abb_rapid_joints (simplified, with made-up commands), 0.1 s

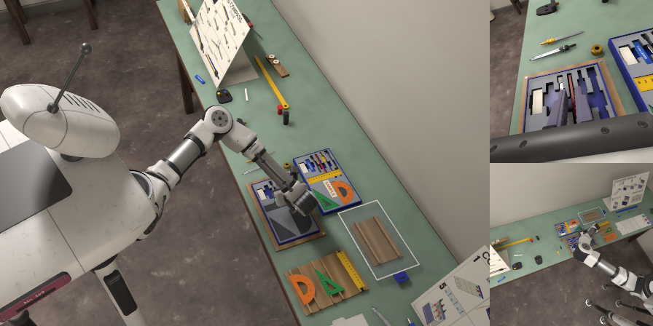R joints -25 95 121 100 -65 -102 29, 751 2 814, 22 73 -65, 96 -29 0, 13. Torso joints 651. Base. Camera 69 -724 2186, 37 51 -78, 80 -60 -1
MoveAbsJ [-24.6,95.5,121.3,99.6,-65.1,-101.7,28.7], v10, fine, tool0;
g_MoveTo 13.0;
Set_torso [651.1];
Set_base [0.0,0.0,0.0];

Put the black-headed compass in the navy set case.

MoveAbsJ [-26.2,98.3,119.7,102.6,-65.9,-102.1,30.1], v150, fine, tool0;
g_MoveTo 46.0;
